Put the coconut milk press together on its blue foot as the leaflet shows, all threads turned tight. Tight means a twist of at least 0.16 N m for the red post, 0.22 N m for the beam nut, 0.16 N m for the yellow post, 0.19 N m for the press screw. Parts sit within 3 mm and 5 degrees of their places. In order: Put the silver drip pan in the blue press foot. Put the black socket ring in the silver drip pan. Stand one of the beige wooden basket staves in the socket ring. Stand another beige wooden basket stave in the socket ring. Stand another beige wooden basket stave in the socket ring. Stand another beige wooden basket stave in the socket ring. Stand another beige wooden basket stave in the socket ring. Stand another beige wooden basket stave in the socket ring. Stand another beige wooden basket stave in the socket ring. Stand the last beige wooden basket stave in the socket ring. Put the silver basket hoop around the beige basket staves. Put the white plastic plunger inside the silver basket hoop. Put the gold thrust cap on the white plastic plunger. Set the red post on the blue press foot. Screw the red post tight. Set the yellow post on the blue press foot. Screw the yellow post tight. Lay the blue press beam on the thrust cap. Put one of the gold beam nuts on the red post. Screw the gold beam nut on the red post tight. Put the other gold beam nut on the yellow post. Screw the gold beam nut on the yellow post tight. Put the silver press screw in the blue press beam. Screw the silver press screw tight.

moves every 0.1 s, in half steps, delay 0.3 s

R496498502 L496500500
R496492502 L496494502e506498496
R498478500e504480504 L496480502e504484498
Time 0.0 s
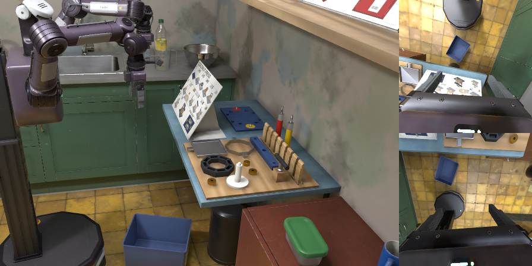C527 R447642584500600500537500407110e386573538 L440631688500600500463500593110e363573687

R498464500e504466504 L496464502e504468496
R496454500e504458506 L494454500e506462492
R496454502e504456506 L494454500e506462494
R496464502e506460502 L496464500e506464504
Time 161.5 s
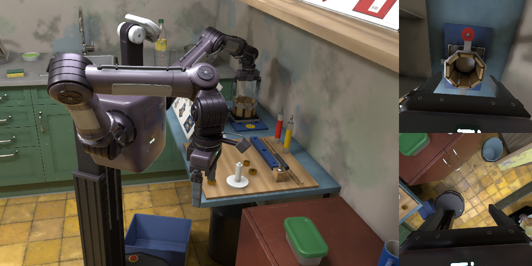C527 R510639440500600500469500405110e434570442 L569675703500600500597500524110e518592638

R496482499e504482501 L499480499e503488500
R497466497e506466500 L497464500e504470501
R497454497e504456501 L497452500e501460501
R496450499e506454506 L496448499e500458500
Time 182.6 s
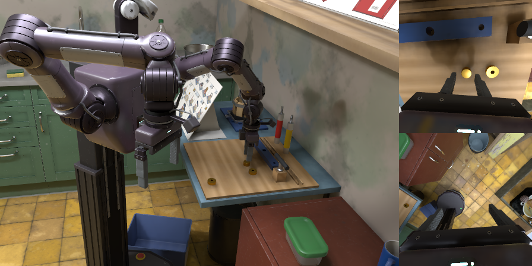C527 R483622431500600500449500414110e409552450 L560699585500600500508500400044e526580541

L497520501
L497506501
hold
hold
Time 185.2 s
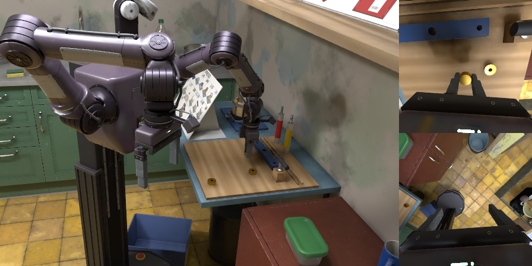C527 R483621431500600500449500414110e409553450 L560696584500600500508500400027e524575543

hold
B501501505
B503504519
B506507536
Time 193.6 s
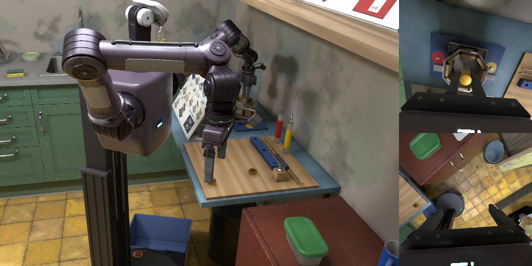C527 R516628448500600500470500405110e440559450 L569679702500600500534500406027e533584637

hold
hold
hold
L497500500501500499511
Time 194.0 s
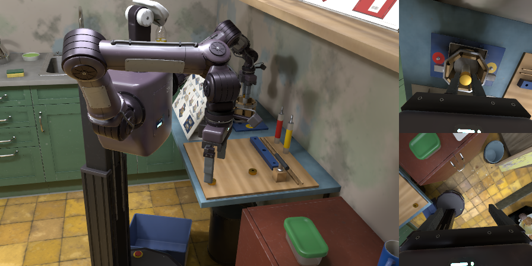C527 R516628448500600500470500405110e440559450 L569678703500600500534500406027e532584638

hold
hold
hold
hold
L497498500
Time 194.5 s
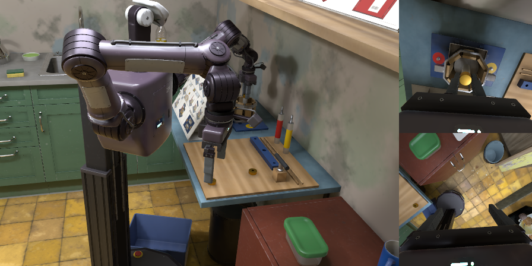C527 R516628448500600500470500405110e440559450 L569678703500600500534500406027e532584638

L496498496500508500500
L496500490501524501500
L497512492503540500500
L497526497506550500500
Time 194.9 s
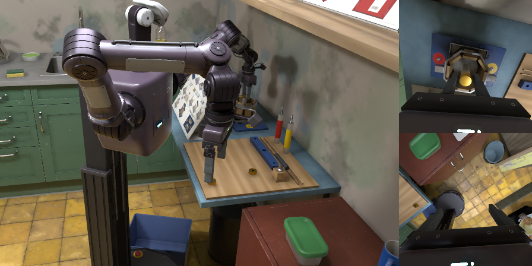C527 R517628448500600500470500405110e440559450 L569679703500600500534500406038e533584638

L496536501506548500500
L499540501506536500500
L499540501507522499500
L499534501507510499500
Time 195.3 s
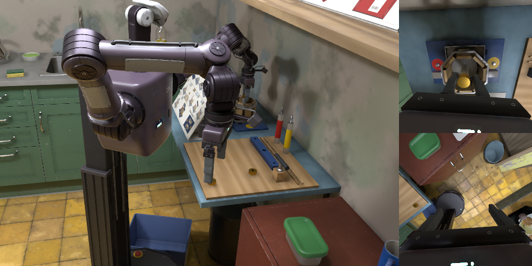C527 R516628448500600500470500405110e440559450 L569682702500600502507502400038e536588635

L497524500504504499500
L497512500
L497504500
hold
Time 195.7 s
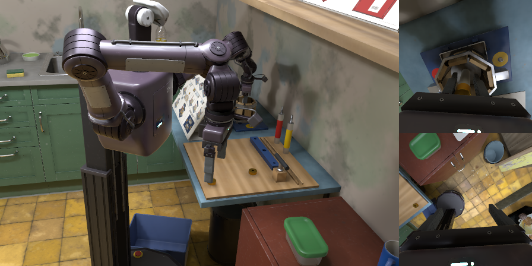C527 R516628448500600500470500405110e440559450 L569691703501600507488507401038e541594632

hold
hold
hold
hold
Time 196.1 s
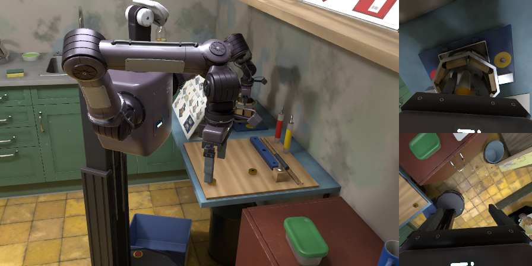C527 R516628448500600500470500405110e440559450 L569693703501600508487508401038e541595632

L497498497500500500506
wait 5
L497478500
L497444500e489466494
L497420497
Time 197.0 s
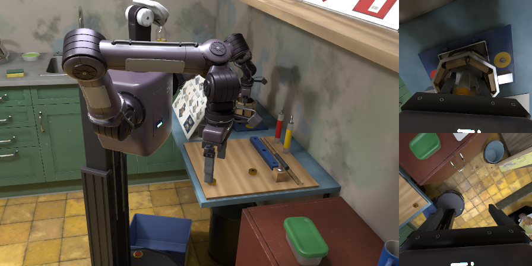C527 R516628448500600500470500405110e440559450 L569693703501600507487508401044e541595632

L497410497
L496420493500498500500
L499442484500494500500
L503464460500488500500
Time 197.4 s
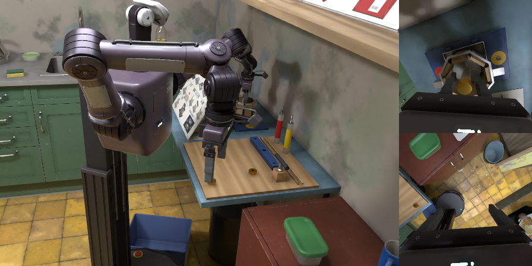C527 R516628448500600500470500405110e440559450 L569683703501600508487508401044e539589631

L510474428497476500500
L514480401497466500500
L516484384497462500500
L522490375497460500500
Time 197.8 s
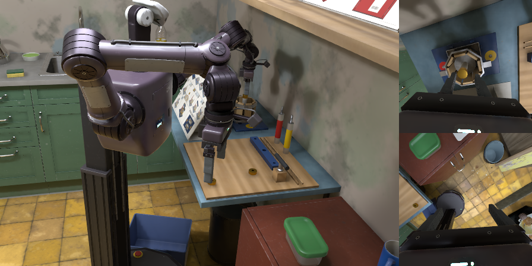C527 R516628448500600500470500405110e440559450 L569670699501600508492508401044e537581626

L529498377497460500500e485474424
L535504380497462500500e483478435
L540508382497462500500
L548510387496460499500
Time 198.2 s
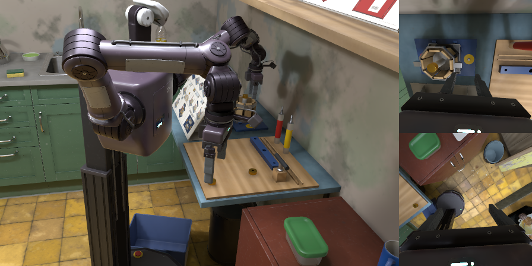C527 R516628448500600500470500405110e440559450 L574667674500600506520506402044e537574607

L555508388496456499500
L556498406497452497500
L555484436497446497500
L551474471497444497500
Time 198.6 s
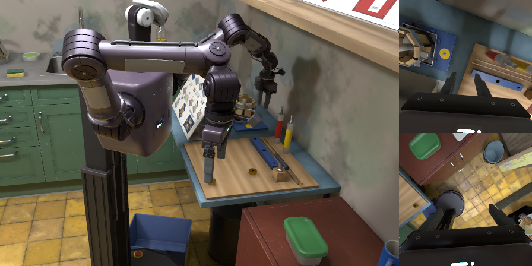C527 R516628448500600500470500405110e440559450 L583669648498600503549504413044e533570594

L542468508497448497500
L530478524497460497500
L516498518499476499500
L507510510499488499500
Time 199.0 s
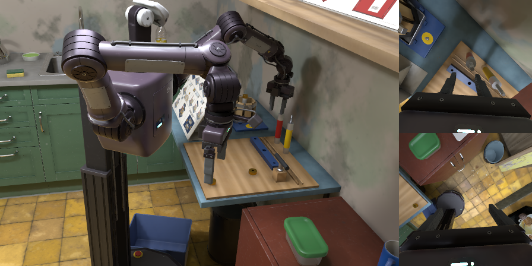C527 R516628447500600500470500405110e440559450 L596666633499600501579502439044e532568595

L503508503500494497500
hold
L497498500
L497498500500500500500
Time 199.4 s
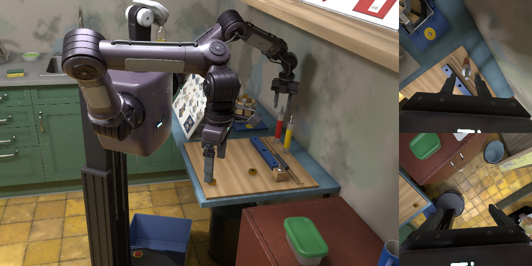C527 R516628448500600500470500405110e440559450 L601665636500600500590500457044e532569602

hold
hold
hold
L499524499500500500497
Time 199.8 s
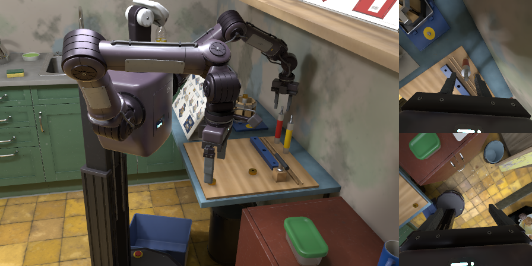C527 R516628448500600500470500405110e440559450 L601665636500600500591500458044e533569601

L499548499
L500554500
L500548500
L497528500
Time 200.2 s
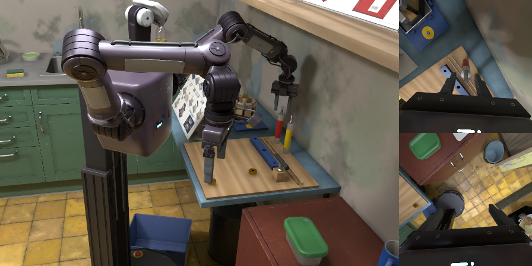C527 R516628448500600500470500405110e440559450 L601669636500600500591500458044e533570601

hold
hold
hold
hold
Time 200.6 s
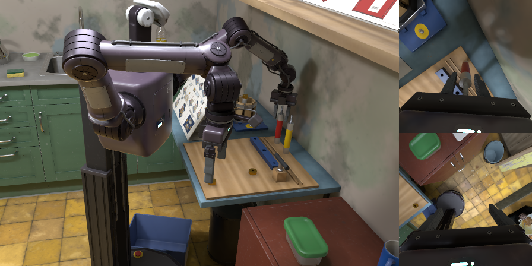C527 R517628448500600500470500405110e440559450 L602678636500600500591500458041e537574601

hold
hold
hold
hold
L499498501
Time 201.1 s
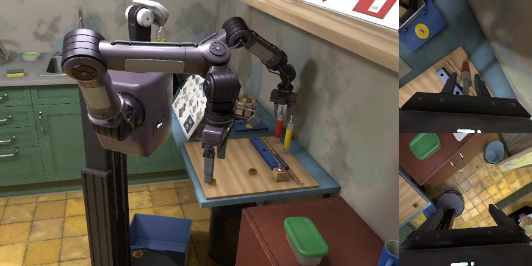C527 R516628448500600500470500405110e440559450 L602677636500600500591500458041e537574601

hold
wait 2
L497500500500500500473
hold
hold
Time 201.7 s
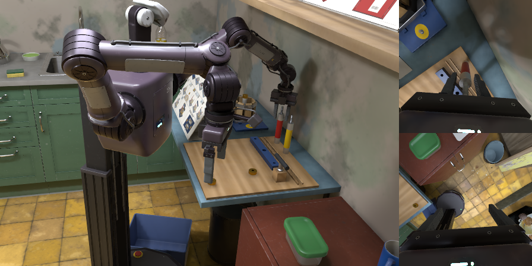C527 R516628448500600500470500405110e440559450 L602677636500600500591500458041e537574601

hold
hold
hold
L497478500
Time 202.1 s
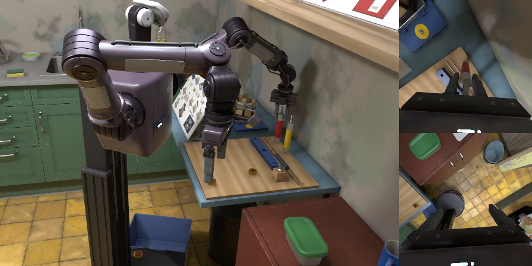C527 R516628448500600500470500405110e440559450 L602678636500600500591500458026e537575601

L497446500
L496426504500494500500
L492426514500486500500
L489456528500478500500
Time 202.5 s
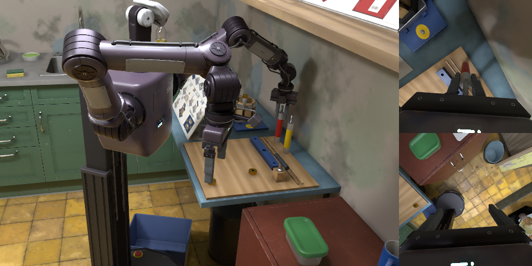C527 R517628448500600500470500405110e440559450 L602675637500600500591500458025e537574601

L489500540500470500500
L486526562500464500500
L483530591500462500500
L481522613501464499500
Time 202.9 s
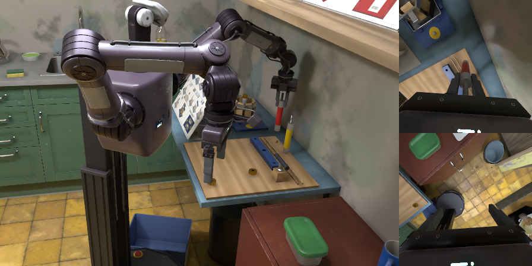C527 R516628448500600500470500405110e440559450 L600663641500600500596500471025e532568604

L479508623501470499500
L481496625500478500500
L482488623500482500500
L482484623501486499500
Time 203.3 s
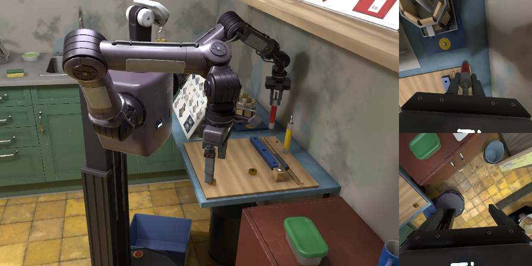C527 R517628448500600500470500405110e440559450 L597669662500600500600500498025e533572615

L484480622501488499500
L478478622501486499500
L474478620501484499500
L464476616501480499500
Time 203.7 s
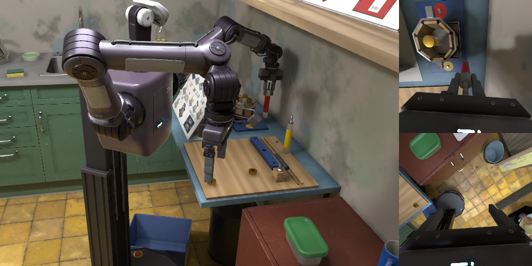C527 R516628448500600500470500405110e440559450 L594667691500600500599500511025e531579635

L448476612501476499500
L433476588501470499500
L420480556501466499500e465492524
L415488526503466500500
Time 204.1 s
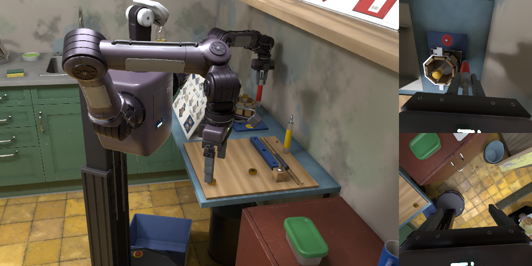C527 R516628448500600500470500405110e440559450 L587663718500600500597500525025e525594653

L417506505501468501500
L431520496500474500500
L459532496500486500500
L482532499500494500500
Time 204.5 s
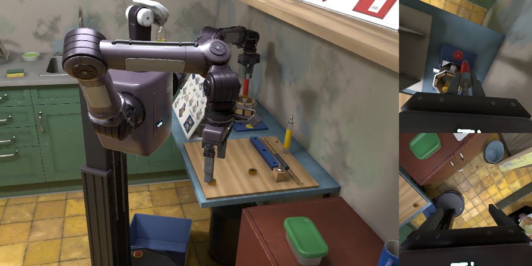C527 R516628448500600500470500405110e440559450 L570662730501600500587499549025e517594660

L492522500
L494508497
hold
hold
